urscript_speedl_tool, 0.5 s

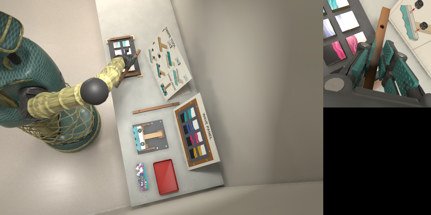R -98 1487 859, 27 80 54, 89 1 -46, 17. Base. Camera 1601, 7 94 33, 100 -7 0

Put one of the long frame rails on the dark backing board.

speedl(in_tool([0.113, -0.064, 0.087, 0.42, -0.01, -0.55]), a=5)
rq_move(234)
set_base([0.000, 0.000, 0.000])
